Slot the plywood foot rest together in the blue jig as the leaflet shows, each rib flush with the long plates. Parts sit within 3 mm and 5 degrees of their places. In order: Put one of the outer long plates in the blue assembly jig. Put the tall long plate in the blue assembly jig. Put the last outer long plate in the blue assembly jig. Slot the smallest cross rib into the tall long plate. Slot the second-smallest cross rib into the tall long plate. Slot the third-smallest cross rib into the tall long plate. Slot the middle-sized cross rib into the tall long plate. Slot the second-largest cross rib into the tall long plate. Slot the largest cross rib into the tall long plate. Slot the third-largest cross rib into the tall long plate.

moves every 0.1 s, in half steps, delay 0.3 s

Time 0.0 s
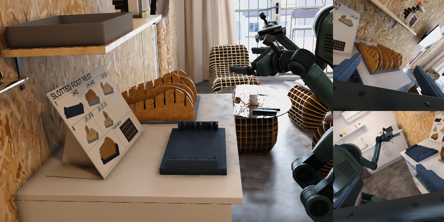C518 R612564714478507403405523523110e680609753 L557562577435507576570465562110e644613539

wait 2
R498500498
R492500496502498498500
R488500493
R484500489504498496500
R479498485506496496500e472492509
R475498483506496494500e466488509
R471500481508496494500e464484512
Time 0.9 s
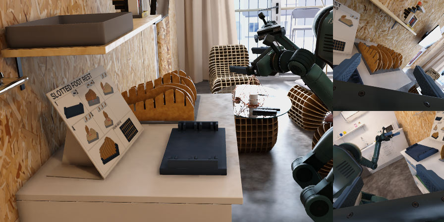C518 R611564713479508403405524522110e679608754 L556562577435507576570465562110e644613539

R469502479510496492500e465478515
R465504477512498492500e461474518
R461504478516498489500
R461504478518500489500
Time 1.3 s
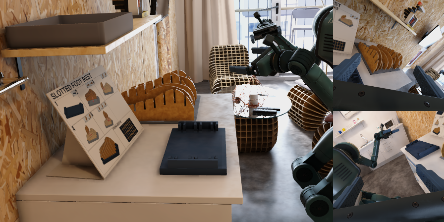C518 R606564709482513402406527521110e672605757 L556562577435507576570465563110e644613539

R459508480518502489500
R457512482520504489500e463456520
R455514486523506487500e465446523
R454516492525510487500e467444523
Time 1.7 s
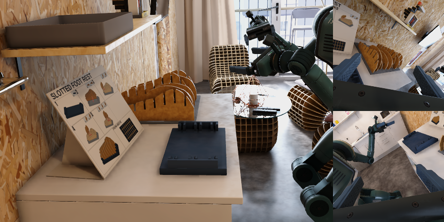C518 R597565704486525404408531522110e663599761 L556562577435507576570465563110e644613539

R454518500527512487500e471442521
R452520512528516489500e479440521
R453520522530520489500e485436521
R453524534530524489500e493436520
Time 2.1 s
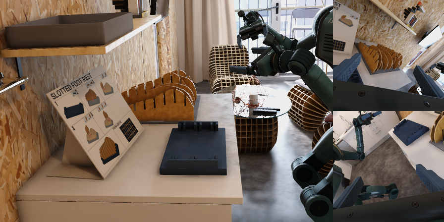C518 R587568701485544412413536533110e654586766 L556562577435507576570465563110e644613539

R454522546530528491500e499438518
R456522560528530491500e507440518
R459518574528532493500e509440516
R464516586528536493500e519446515
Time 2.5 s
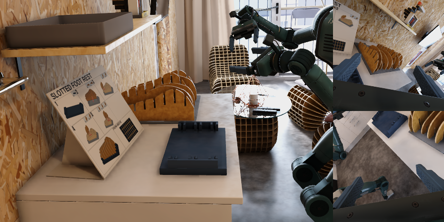C518 R578572705478561424421534550110e651575769 L556562577435507576570465563110e644613539

R470514593526538495500e523450513
R476512601524538495500e527450513
R485510611522538497500e530458511
R491506612520540497500e534464509 Le502498500
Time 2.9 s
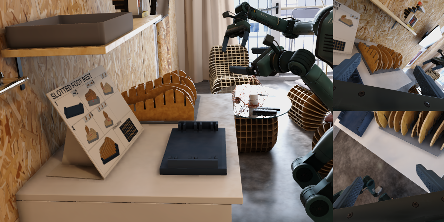C518 R568576723465578448441525577110e654560773 L556562577435507576570465563110e644613539

R499506614516540497500e534468509 Le502498498
R505506614514538499500e536476506 Le500500496
R513506610514536499500e538484504
R519508607512536499500e532486503
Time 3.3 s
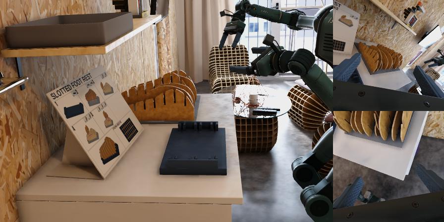C518 R565578743456584469463515592110e659553775 L557562577435507576570465563110e644613539

R522508599508534500500e532490503
R526510593506532500500e530492501
R526512583506528500500e526500503
R525512573506526500500e526502499
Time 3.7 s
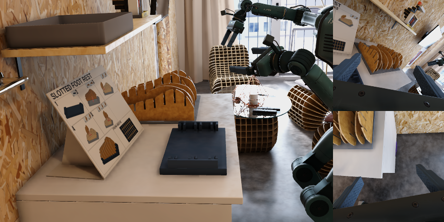C518 R567579767451587490489506599110e667549776 L557562577435507576570465562110e644613539

R527514565504524500500e524502501
R524512557502520500500e520504499
R522512547502516500500e514504499
R520510539502514500500e514504499
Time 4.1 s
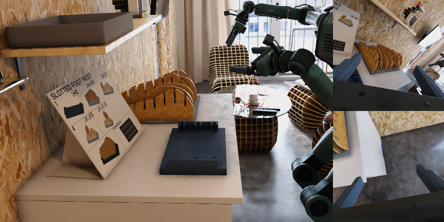C518 R573582787451587505513502599110e674549777 L556562577435507576570465562110e644613539

R517508531502512500500
R513508521502508500500
R507506514500506500500
R502502508
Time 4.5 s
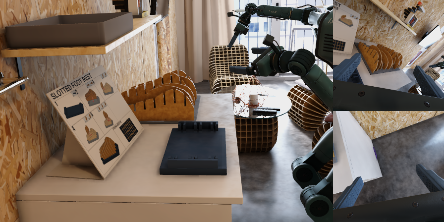C518 R578584797452587512525501597110e678550777 L556562577435507576570465562110e644613539

hold
hold
R500500498
B501502501
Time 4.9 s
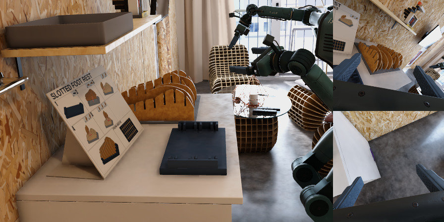C518 R579585800452587514529501596110e678550777 L556562577435507576570465562110e644613539

B503505502
B505509504
B508514506
B510519508
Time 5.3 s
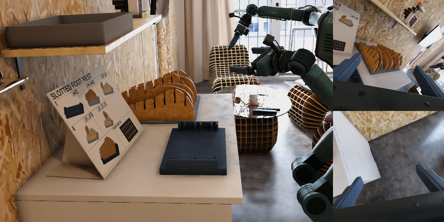C518 R579585799452587514528501596110e678550776 L556562576435507576570465563110e644613538

B512523509
B514525510
B515528512
B517532513
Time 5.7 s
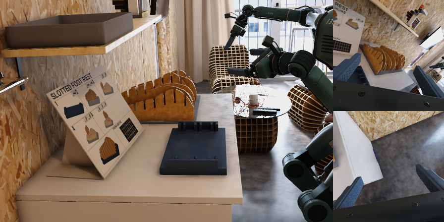C518 R571585791452587513527501596110e672550771 L553562568434507575568465564110e642613533

B518534514
B519536515
B520538516
B521539516
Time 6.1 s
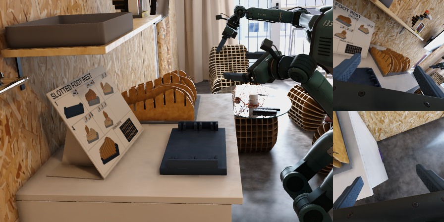C518 R558585775451587511523501597110e660550760 L548562552431507572566465566110e638613520

B521539516
B520538516
B520538516
B520537516
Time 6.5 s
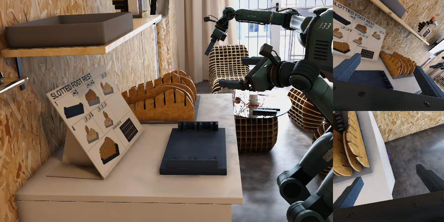C518 R541585754451587509519501598110e644550744 L541562530428507569563465569110e633613503

B519535515
B518533514
B516531513
B515528512
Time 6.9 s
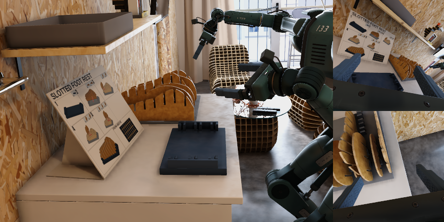C518 R525585732450587506514501599110e628550727 L536562509425507565559465572110e629613486

B513524510
B511521508
B509517507
B507513506
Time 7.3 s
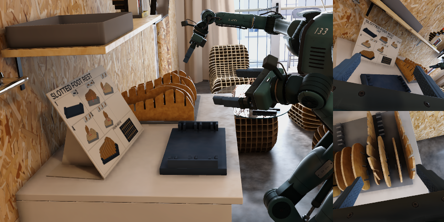C518 R513585714450587505510500599110e616550712 L533562491422507562557465574110e627613472

B505508504
B502504501
hold
hold
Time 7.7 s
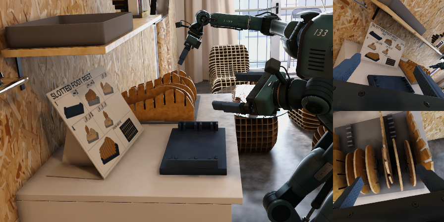C518 R507585705450587504508501600110e609550704 L531562482421507561555465576110e625613464

hold
hold
E496501
E476508
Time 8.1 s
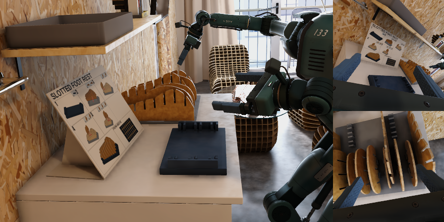C518 R507585704450587503508501600110e608550703 L531562482421507561555465576110e625613463

E447518
E422527
E416529
E433523
hold
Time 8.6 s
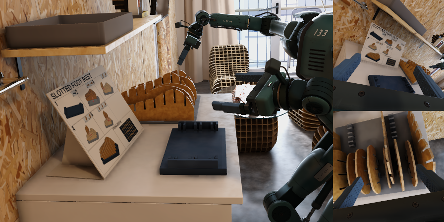C518 R507585704450587503508501600110e608550703 L531562482421507561555465576110e625613463

hold
hold
hold
hold
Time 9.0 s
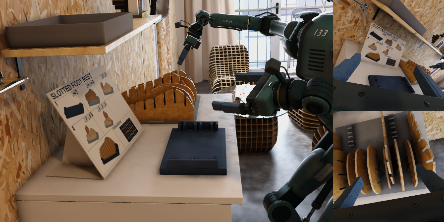C518 R507585704450587503508501600110e608550702 L531562482421507561555465576110e625613463

hold
hold
R500500500500500500460 L508500475500492500500
R500502502500500500460 L518500448500486500500
R500506516500500500460 L528500427500480500500
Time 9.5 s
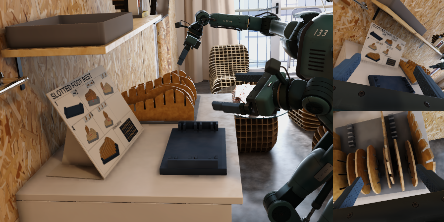C518 R507585704450587503508501600110e608550702 L531562482421507561555465576110e625613463

R498512535500500500460 L534500418500476500500
R499516546500500500460 L539500414500474500500
R497518548500500500460 L543500415500472500500
R497524563502502500460 L550502416500472500500e530508513
